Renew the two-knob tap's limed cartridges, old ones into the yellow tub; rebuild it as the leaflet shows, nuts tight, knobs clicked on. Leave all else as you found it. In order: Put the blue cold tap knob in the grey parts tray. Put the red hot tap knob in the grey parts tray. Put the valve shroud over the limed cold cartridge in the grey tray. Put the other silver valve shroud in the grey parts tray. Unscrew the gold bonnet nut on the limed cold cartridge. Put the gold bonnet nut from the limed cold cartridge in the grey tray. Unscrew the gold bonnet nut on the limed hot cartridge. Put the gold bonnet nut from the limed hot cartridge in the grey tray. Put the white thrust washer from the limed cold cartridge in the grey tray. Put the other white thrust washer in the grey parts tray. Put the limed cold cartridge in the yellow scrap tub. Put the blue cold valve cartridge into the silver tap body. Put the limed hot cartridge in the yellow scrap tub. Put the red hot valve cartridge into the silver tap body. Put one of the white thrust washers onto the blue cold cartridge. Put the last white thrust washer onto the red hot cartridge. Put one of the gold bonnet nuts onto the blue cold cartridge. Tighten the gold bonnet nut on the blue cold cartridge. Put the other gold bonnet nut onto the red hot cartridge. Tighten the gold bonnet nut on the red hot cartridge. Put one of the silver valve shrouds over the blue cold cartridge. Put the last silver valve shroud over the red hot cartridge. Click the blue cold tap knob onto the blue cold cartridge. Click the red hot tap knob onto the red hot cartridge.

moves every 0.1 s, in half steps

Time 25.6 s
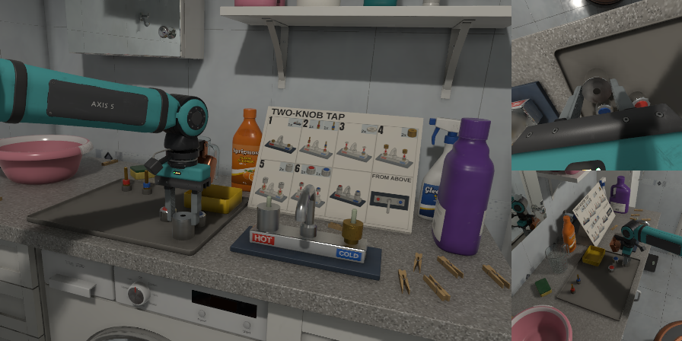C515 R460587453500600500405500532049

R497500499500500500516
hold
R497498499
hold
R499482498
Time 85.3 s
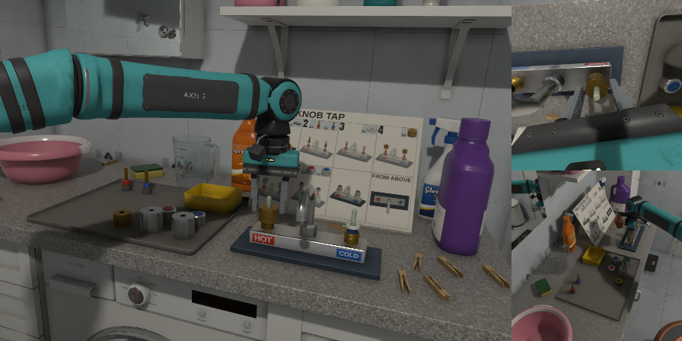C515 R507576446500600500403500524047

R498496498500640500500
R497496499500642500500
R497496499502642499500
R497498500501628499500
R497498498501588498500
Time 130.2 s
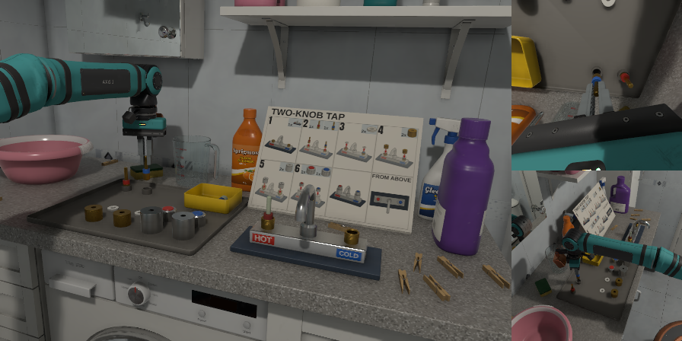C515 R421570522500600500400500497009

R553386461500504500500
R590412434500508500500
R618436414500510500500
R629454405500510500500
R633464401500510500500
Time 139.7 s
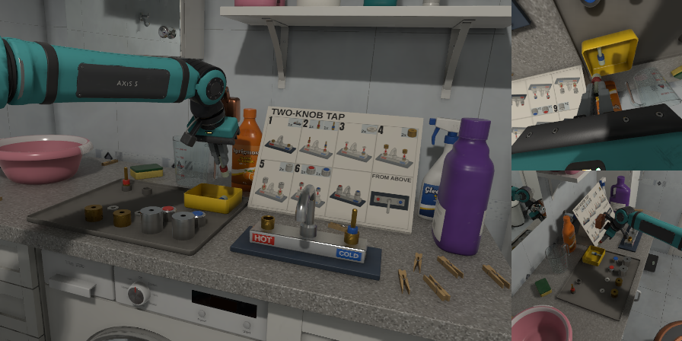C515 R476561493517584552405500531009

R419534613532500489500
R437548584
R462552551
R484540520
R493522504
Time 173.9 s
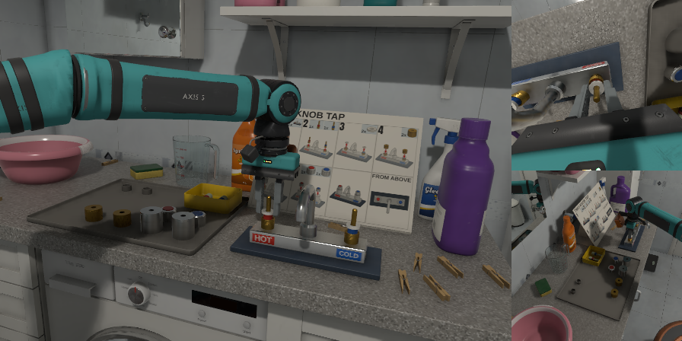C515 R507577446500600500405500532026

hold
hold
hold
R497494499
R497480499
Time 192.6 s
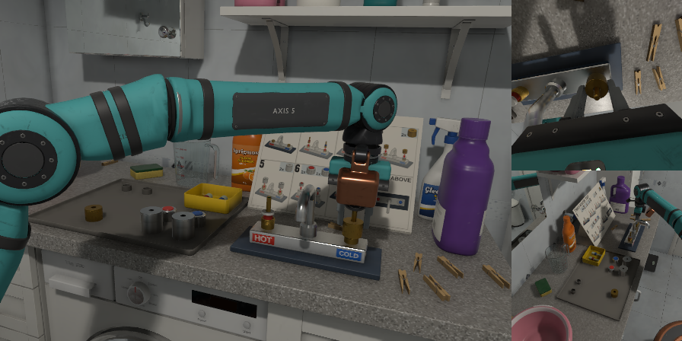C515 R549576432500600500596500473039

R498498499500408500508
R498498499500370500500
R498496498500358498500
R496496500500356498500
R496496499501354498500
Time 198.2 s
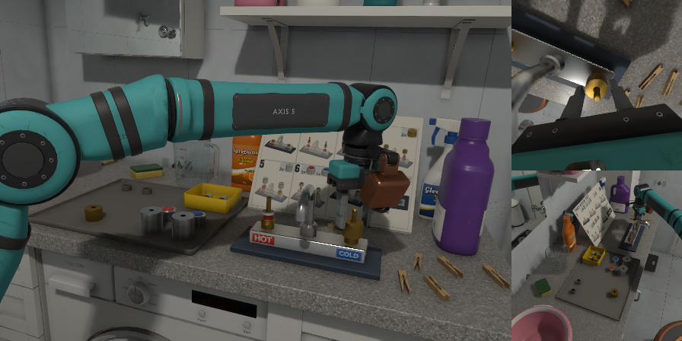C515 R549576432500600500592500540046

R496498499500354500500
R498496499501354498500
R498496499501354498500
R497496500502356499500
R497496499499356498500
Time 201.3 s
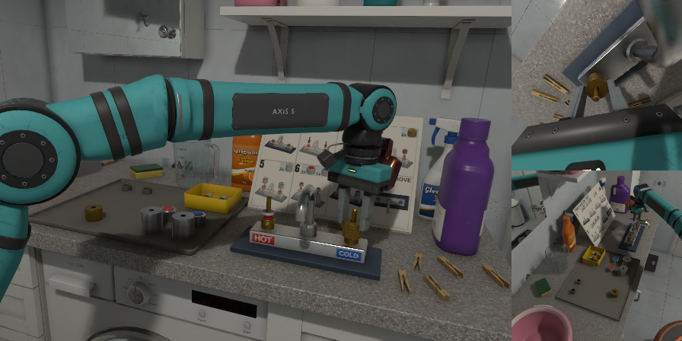C515 R549576432500600500440500580039

R497498498502644501500
R496498498502644501500
R496498499502646500500
R496498498500646500500
R496498499500646500500
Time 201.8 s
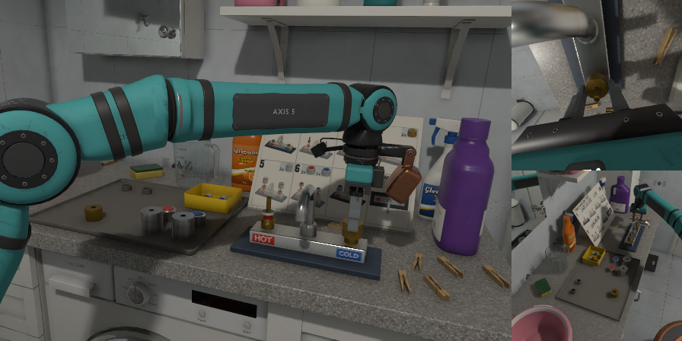C515 R549576432500600500537500593039

R496498500500646500500
R497498499500646500500
R497498500500644500500
R496498499500644500500
R496498499500638500500
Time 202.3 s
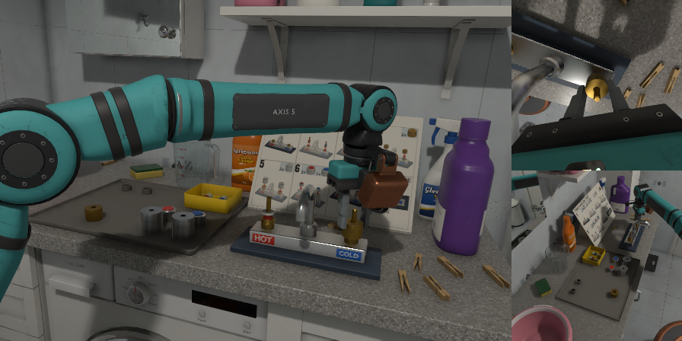C515 R549577432500600500599500517039

R496498499500600500500
R498498500500556500500
hold
R498498499
hold
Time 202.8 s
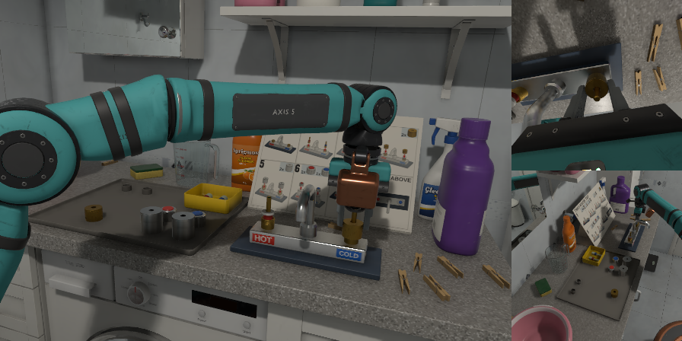C515 R549577432500600500596500473039

hold
R498498499500456500510
R498498499500410500508
R498496499500374500500
R496496498500362498500
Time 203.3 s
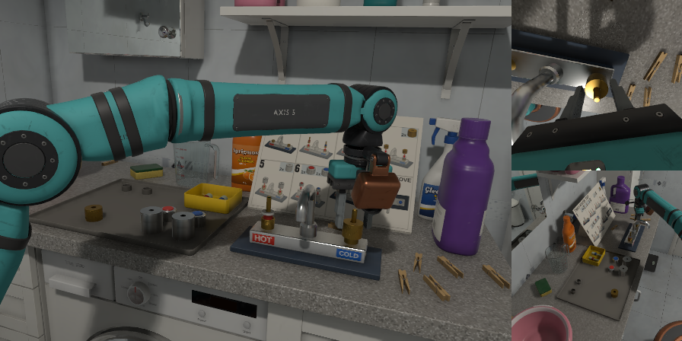C515 R549577432499600500598501520047

R496496500500358498500
R496496499501358498500
R498496499500358500500
R498496499500358500500
R497496500500358500500
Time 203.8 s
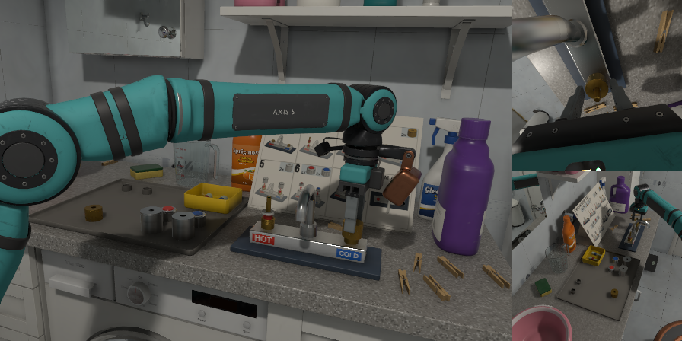C515 R549577432500600500536500593047

R497496499502358499500
R496496499502358499500
R498498498500358500500
R498498500500358500500
R498498499500358500500
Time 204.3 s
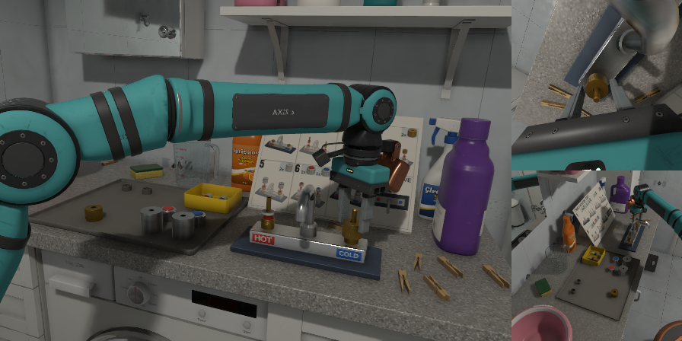C515 R549577432500600500441500581047

R498496499500358500500
R497496497500358500500
R496496498500358500500
R497496499500366500500
R498496499502402500500
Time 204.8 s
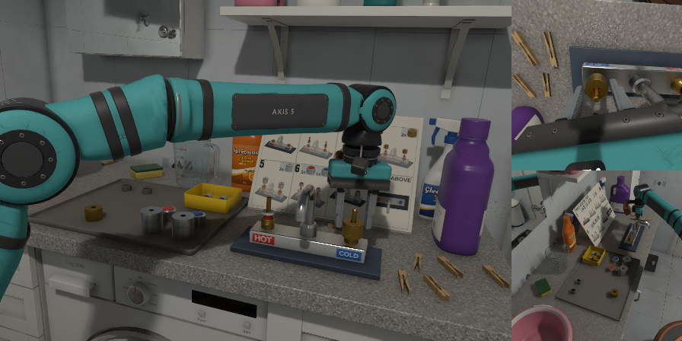C515 R549577432500600500400500495047

hold
hold
R496498499500496500500
hold
hold
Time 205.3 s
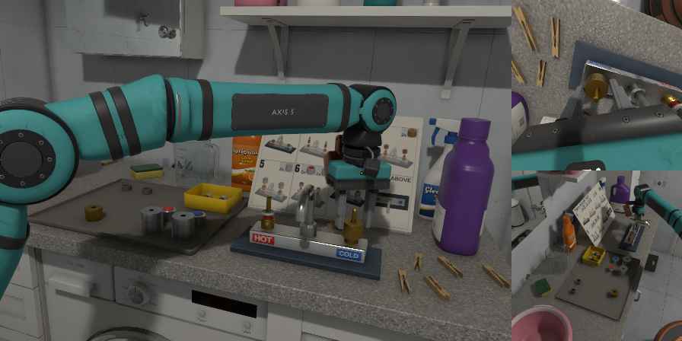C515 R548577432500600500402500480047

R498496500500546500482
R498496500500592500500
R498496500500630500500
R496496498500642500500
R498496498500644500500
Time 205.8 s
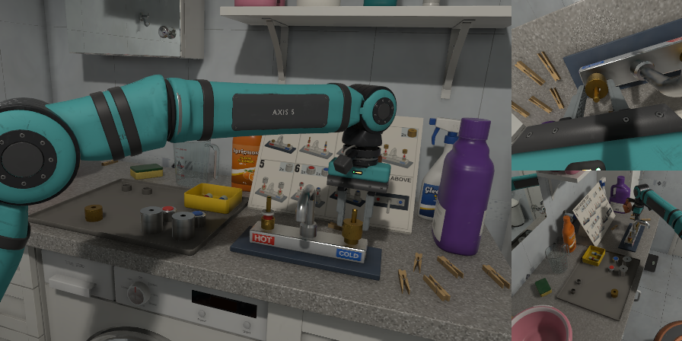C515 R549577432500600500412500547038

R497496499500644500500
R497496499500646500500
R497496500500646500500
R497496498500646500500
R496496499500646500500
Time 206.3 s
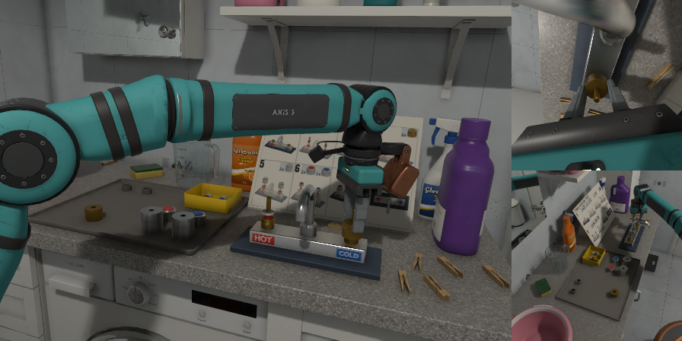C515 R549577432500600500494500600038

R496496499500646500500
R498496498500646500500
R498496499500634500500
R497496499500612500500
R497496500500592500500
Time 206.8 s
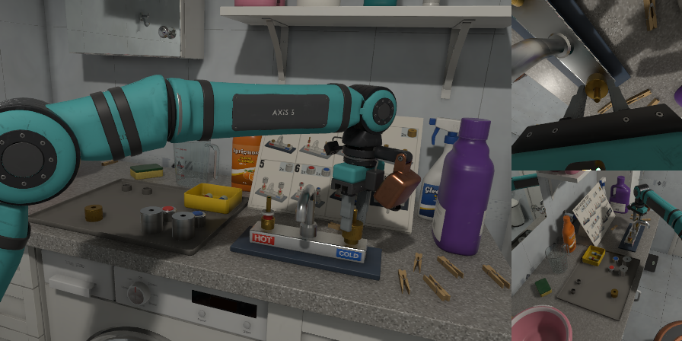C515 R549577432500600500577500564038

R497496500500578500500
R496496499500574500500
R497496498500572500500
R496496498500572500500
R496496499500572500500
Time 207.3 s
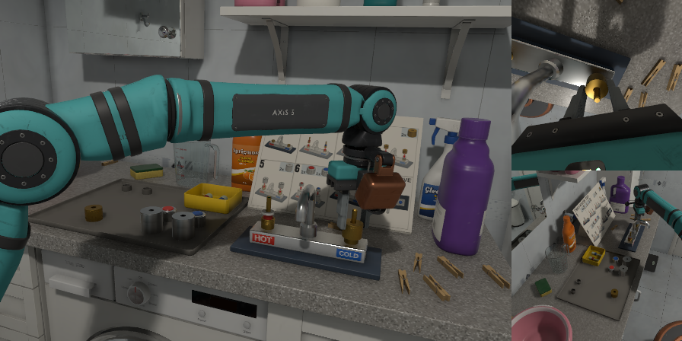C515 R549577432500600500599500516038

R496496499500572500500
R496496500500572500500
R498496500500562500500
R498496498500542500500
hold
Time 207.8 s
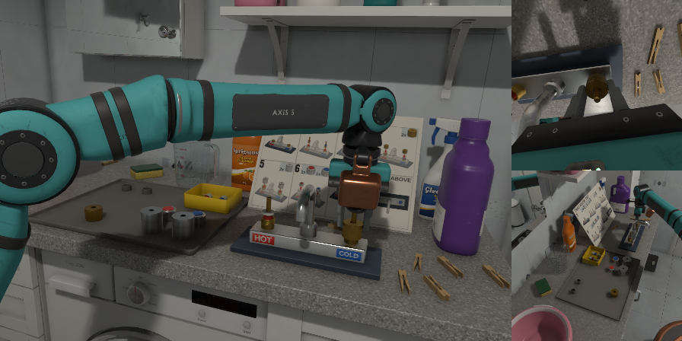C515 R549577432500600500597500476038

R498496499500490500500
hold
hold
hold
hold
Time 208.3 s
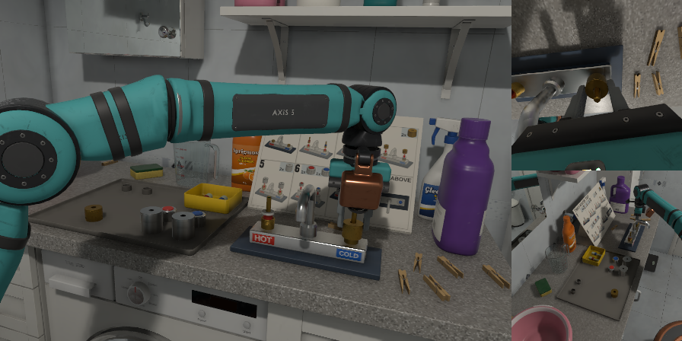C515 R549577432500600500598500480038

R498496498500458500510
R498496498500418500509
R498496498500386500500
R498498498500384500500
R496498499500416500500
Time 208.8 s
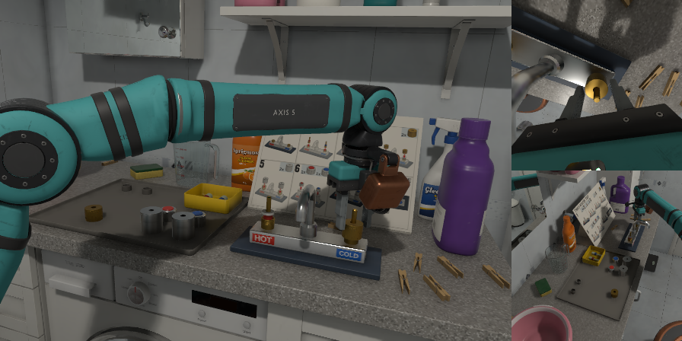C515 R549577432500600500593500538047

R496498499501454498500
hold
R498496499501496498500
R498496499
hold
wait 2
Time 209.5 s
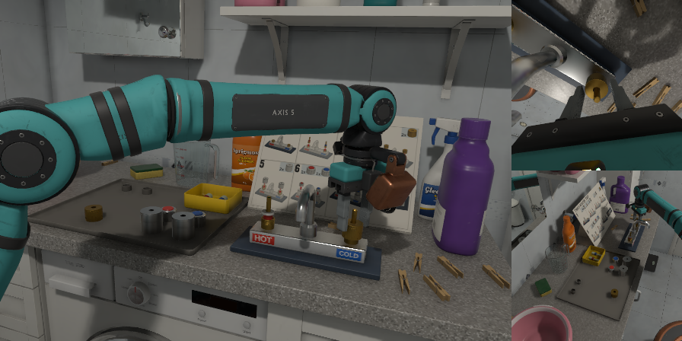C515 R549577432500600500587500549047

R497496498500500500482
hold
hold
hold
R498496499500514500500
R498496499500542500500
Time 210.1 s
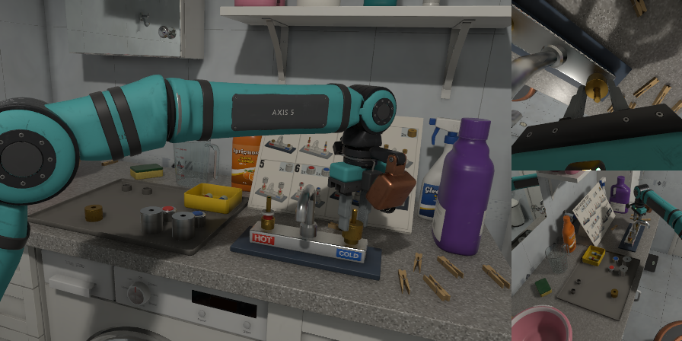C515 R549577432500600500587500549039

R497496498500554500500
R496496500500544500500
hold
hold
hold
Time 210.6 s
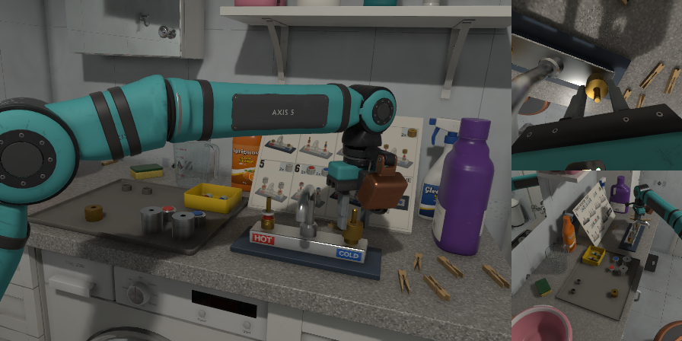C515 R549577432500600500596500527038

hold
R496496499500502500520
hold
R498496499
R498496499500500500500
R498488499
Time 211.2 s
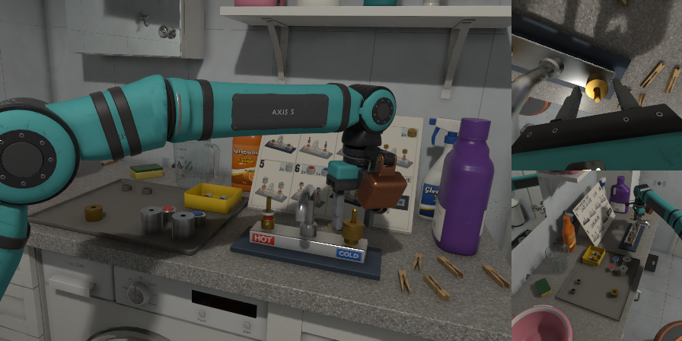C515 R549577432500600500597500526058

R499472498
R499450498
R499428498
R494402500500488500500
R485374502500464500500
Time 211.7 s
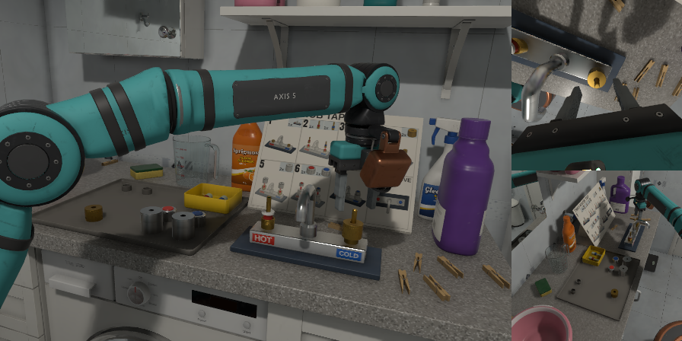C515 R548565432500600500596500529058

R460366509500442500500
R422378520500430500500
R382416529500426500500
R355462537500426500500
R342500539500424500500
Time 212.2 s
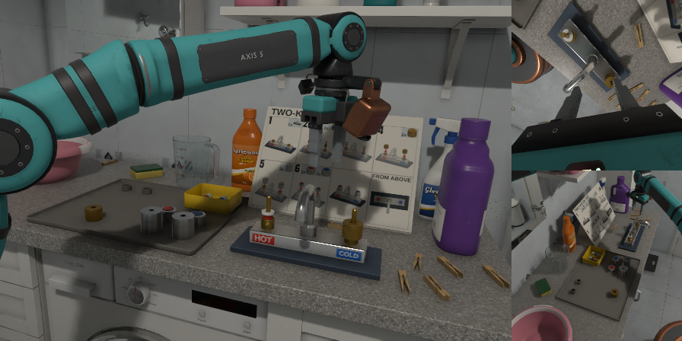C515 R530547437500600500571500570058

R338522540500424500500
R337528540500424500500
R337530541501426502500
R337532542501426502500
R337532543501426502500
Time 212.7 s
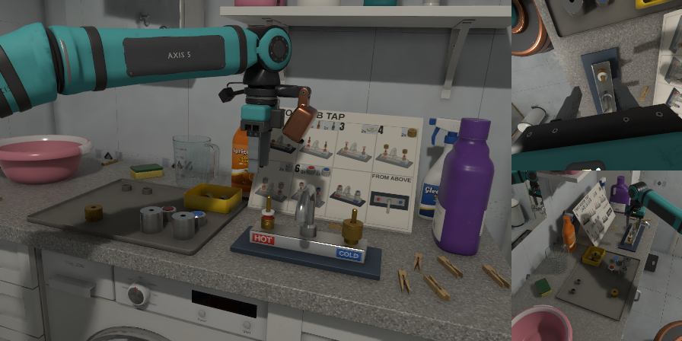C515 R501552445500600499530501595058

R337532541502426499500
R337530541502426500500
R337532542502426500500
R338532542500426502500
R338532543500426502500
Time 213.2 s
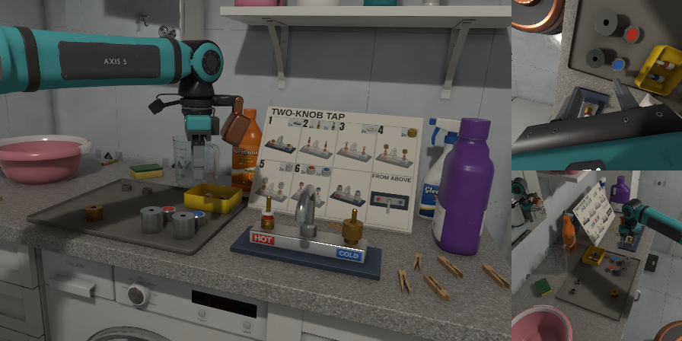C515 R465560455501600499473501596058

R337532543500426502500
R338530542502424501500
R337532542502424501500
R337532542502426501500
R339532543500426503500
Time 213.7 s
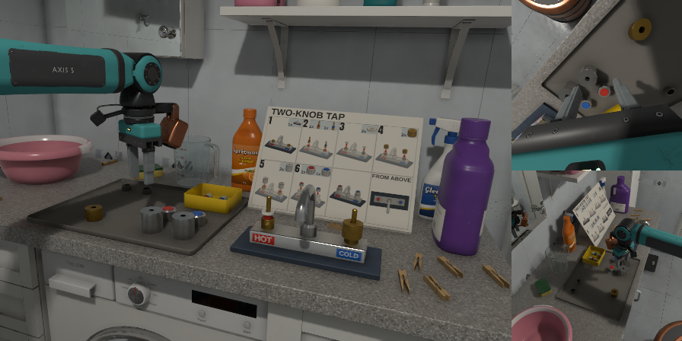C515 R432567463501600500428501569058

R341536543500426503500
R347542539500426503500
R368548535501438502500
R401554524
R439546515501482502500
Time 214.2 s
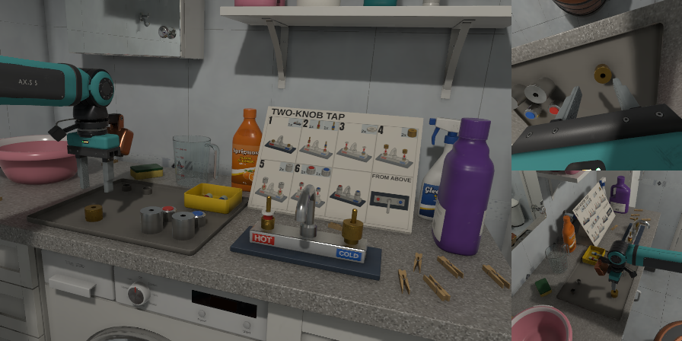C515 R405577470501600499405501533058

R470530506
hold
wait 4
R502498499
hold
hold
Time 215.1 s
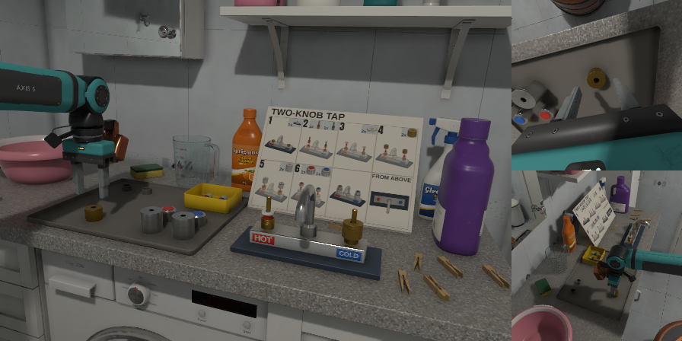C515 R403580471500600499405500532058

R501498497
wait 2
R501504497
R501510497
R501528497
R499542498
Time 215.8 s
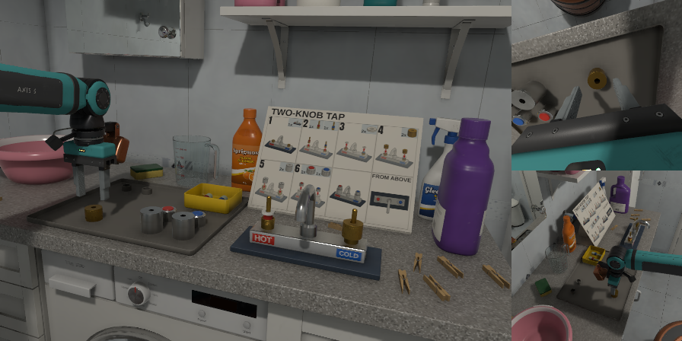C515 R403582471500600499405500532058

R499548498
R499544498
R499528498
R499514498
hold
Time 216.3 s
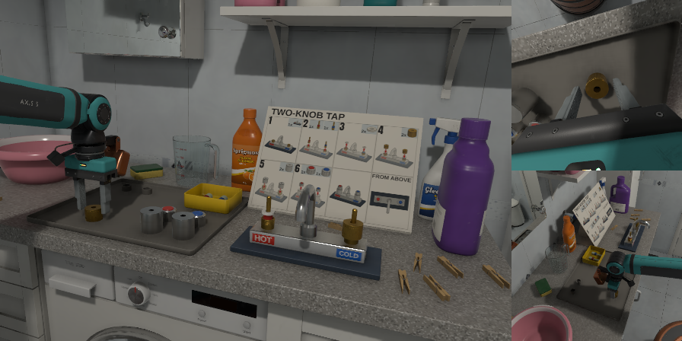C515 R403590471500600499405500532058

hold
hold
R499498498502500499471
hold
hold
hold
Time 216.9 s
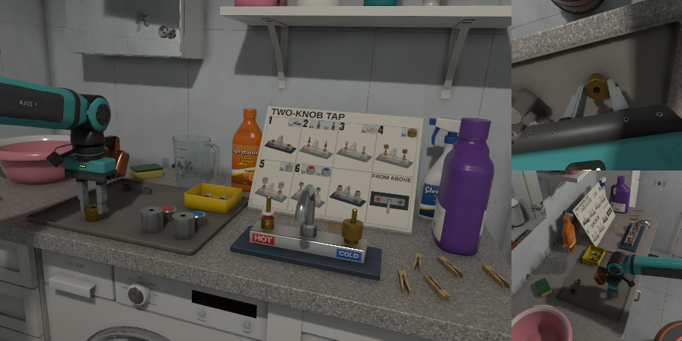C515 R403590471500600500405500532039

R501494497
R501476497
R499454498
R499426498
R505408496500496500500
R540404489500468500500
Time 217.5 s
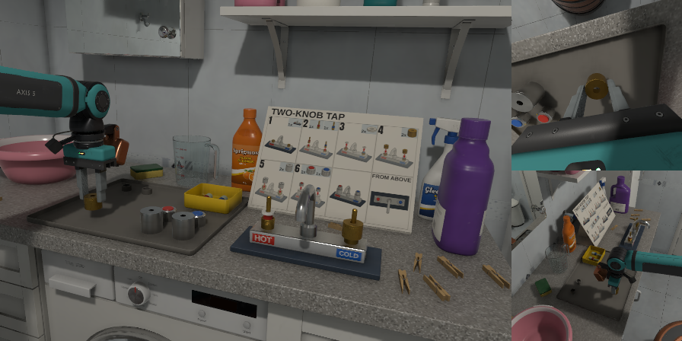C515 R403583471501600500405500532039

R582412479500436500500
R620432469500410500500
R642450464498400500500
R652462461498398500500
R659468459500396498500
